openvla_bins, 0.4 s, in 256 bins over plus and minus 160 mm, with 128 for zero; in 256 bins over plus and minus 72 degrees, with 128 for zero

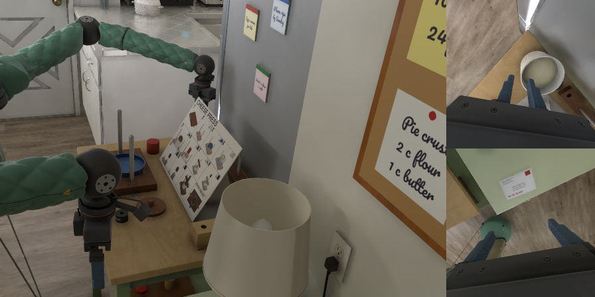R -244 224 931, -9 87 48, 17 49 -85, 110. L -95 -153 1982, -9 87 48, 80 35 -49, 28. Base. Camera 968, 9 -87 -48

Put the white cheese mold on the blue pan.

127 127 128 128 128 128 255 129 131 131 128 129 129 64 128 128 128
